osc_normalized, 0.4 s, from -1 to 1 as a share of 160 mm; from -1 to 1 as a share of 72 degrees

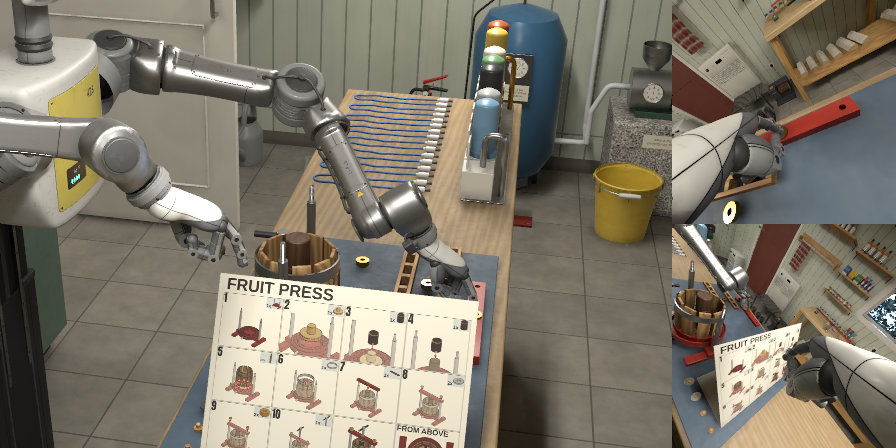R 476 -399 370, 0 0 -100, 91 42 0, 0, tips 27 85 102, 31 118 131, 5 43 69, -11 41 63. L 800 118 47, -13 -4 -99, -95 -26 14, 0, tips 27 -86 102, 32 -119 131, 6 -43 71, -10 -40 63. Base. Camera 898 -1660 1110, -15 88 -45, 98 18 2

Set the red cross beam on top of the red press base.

[0.000, 0.000, 0.000, 0.000, 0.000, 0.000, 1.00, 0.000, 0.000, 0.000, 0.000, 0.000, 0.000, 0.000, 0.000, 0.000, 0.000, 0.000, 0.000, 0.000, -0.008, 0.076, 0.000, 0.000, 0.000, 1.00, 0.000, 0.000, 0.000, -0.002, 0.008, 0.004, 0.000, 0.000, 0.000, 0.000, 0.000, 0.000, 0.000, 0.000, 0.000]
